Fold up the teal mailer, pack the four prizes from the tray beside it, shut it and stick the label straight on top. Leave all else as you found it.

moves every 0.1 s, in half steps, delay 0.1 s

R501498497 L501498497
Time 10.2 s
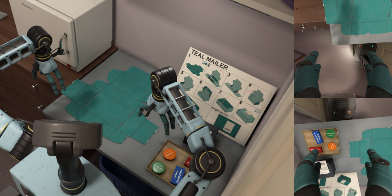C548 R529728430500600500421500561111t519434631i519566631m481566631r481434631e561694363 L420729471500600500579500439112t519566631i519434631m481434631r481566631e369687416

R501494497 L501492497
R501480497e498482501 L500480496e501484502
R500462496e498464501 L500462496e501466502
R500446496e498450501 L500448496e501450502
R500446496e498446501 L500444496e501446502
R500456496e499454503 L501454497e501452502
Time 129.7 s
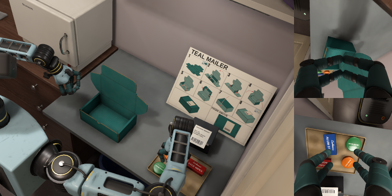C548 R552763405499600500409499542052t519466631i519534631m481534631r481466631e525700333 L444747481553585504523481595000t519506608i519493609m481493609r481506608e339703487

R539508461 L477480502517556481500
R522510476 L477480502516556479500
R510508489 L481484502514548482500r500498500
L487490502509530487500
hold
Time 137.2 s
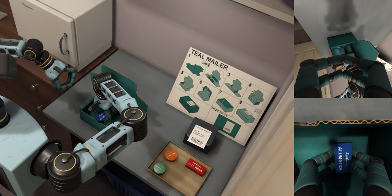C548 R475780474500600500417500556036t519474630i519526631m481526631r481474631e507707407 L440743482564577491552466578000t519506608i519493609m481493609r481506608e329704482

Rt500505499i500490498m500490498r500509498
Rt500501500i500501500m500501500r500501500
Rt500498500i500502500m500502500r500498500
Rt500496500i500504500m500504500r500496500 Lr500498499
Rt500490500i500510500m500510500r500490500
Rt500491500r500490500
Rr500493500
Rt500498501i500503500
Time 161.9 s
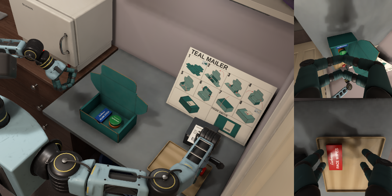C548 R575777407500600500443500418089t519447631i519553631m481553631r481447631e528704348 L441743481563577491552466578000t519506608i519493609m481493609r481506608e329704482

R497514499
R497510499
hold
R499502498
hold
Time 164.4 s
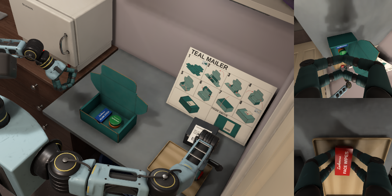C548 R575780407500600500443500418034t519477631i519527631m481525631r481474631e528705348 L441743481563577491552466578000t519506608i519493609m481493609r481506608e329704482

R464416517500518500500
R434420534500532500500
R410430548500546500500
R393440555498556501500
R384454560498562501500e502482513 Le501500502
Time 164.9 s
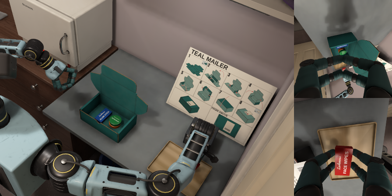C548 R565766412501600501429501430034t519477631i519527631m481525631r481474631e528701345 L441743481563577491552466578000t519506608i519493609m481493609r481506608e329704482

R381466561499566503500
R377476563501568502500
R375484564501570502500
R375486564501570502500
R375488564501570502500
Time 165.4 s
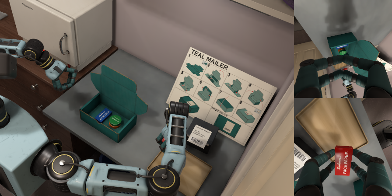C548 R542760425501600500405501470034t519477631i519527631m481525631r481474631e529699351 L441743481563577491552466578000t519506608i519493609m481493609r481506608e329704482

R375490564501570502500
R375490564501570502500e498488574
R376490566501566502500
R377492568501558502500
R379494571501548502500
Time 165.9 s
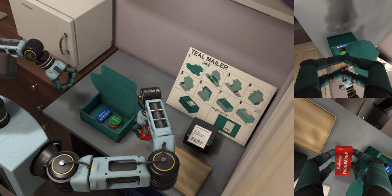C548 R517758439501600500402501518034t519477631i519527631m481525631r481474631e528697365 L441743482563577491552466578000t519506608i519493609m481493609r481506608e329704482

R383498576501538502500
R385498579501530502500
R388498580501526502500
R388498580501524502500e448494609
R388500580503524501500
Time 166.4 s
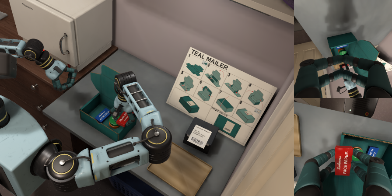C548 R494757455501600499409501542034t519477631i519527631m481525631r481474631e522696387 L441743482563577491552466578000t519506608i519493609m481493609r481506608e329704482

R389508578503524501500
R397520572503522501500
R423548552503516501500
R453572531503510501500
R480582514 Lr500499499
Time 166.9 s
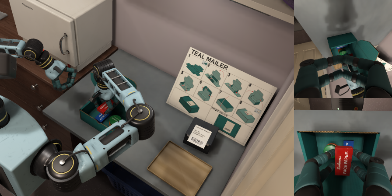C548 R474762470501600499417501555034t519477631i519527631m481525631r481474631e510699404 L440743482564577491552466578000t519506608i519493609m481493609r481506608e329704482

R493578503
R499564498
R501546497
R501528497
hold
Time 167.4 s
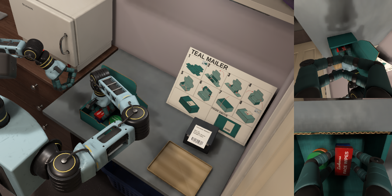C548 R473775472500600500417501556034t519477631i519527631m481525631r481474631e509704406 L440743482564577491552466578000t519506608i519493609m481493609r481506608e329704482

Li500502499
hold
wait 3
R503500496
hold
hold
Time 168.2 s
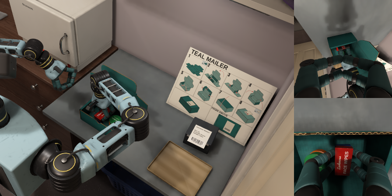C548 R473777472500600500417500556034t519477631i519527631m481525631r481474631e509705405 L440743482564577491552466578000t519506608i519493609m481493609r481506608e329704482

Lt500499499r500498499
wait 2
Rt500506498i500489497m500490497r500510497
Rt500501500i500501500m500501500r500501500 Lt500499500
Rt500498500i500502500m500502500r500498500
Rt500496500i500504500m500504500r500496500
Rt500491500i500506500m500507500r500493500
hold
Ri500501500m500504500r500497500
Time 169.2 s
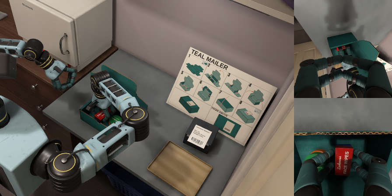C548 R473777471500600500417500556049t519468631i519534631m481532631r481468631e509705405 L440743482564577491552466578000t519506608i519493609m481493609r481506608e329704482

hold
R500474496 L504502494
R500432496 L512508488
R502394490502496499500 L517514481
R505374482504486498500 L523518478
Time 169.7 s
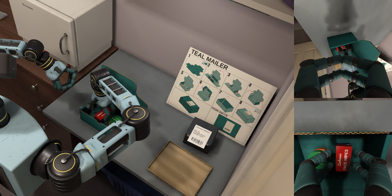C548 R473768471501600501417500556050t519467631i519533631m481533631r481467631e510701404 L442744481564577491552466578000t519506608i519493609m481493609r481506608e330704483

R511374464509468496500 L525520477
R517384443514450491500 L526520476
R523396427517436490500 L526520476
R525404417518428487500 L526520476
R524404429518424487500e544458412 L525520477
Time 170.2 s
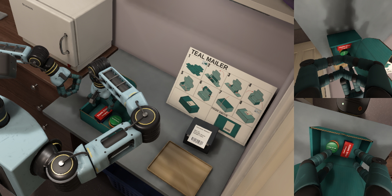C548 R476745461504599512403501526050t519467631i519533631m481533631r481467631e518691392 L447749476563577491552466578000t519506608i519493609m481493609r481506608e336706485

R520400453518424487500 L525520477
R513394489518428487500 L522520481
R505390529516432488500 L521520483i500502498
R500388555516436488500 L517516490
R497386572517438490500 L514512493
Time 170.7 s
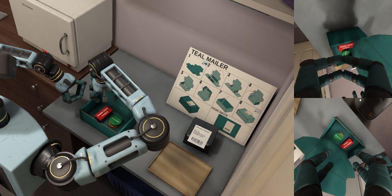C548 R479724460503596526403510477050t519467631i519533631m481533631r481467631e521683384 L452753473563577491552466578000t519506608i519493609m481493609r481506608e341708487

R499390576517438490500 L511510495
R503402576519436489500 L511510495
R513426574521432488500 L512510497
R524456568523428487500 L511510499
R533486560521432488500 L511510499
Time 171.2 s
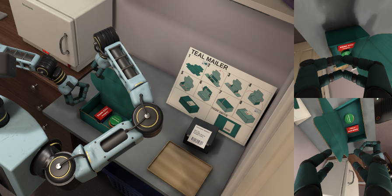C548 R480706476495593537425521437050t519467631i519533631m481533631r481467631e516680391 L454755473564577491552466578000t519506608i519493609m481493609r481506608e344709488

R531508547520442490500 L511510499
R524516533514460493500 L508508498
R514514515509478496500
R507506505505490497500
L499500498
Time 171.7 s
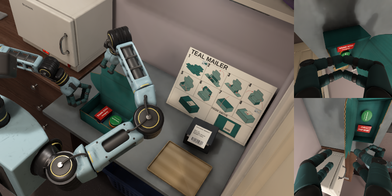C548 R485708483488590543446531421050t519467631i519533631m481533631r481467631e517684391 L456757473563577491552466578000t519506608i519493609m481493609r481506608e345710488

R499500498
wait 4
L501498497
hold
hold
hold
Lt500500507i500504502m500505502r500495502
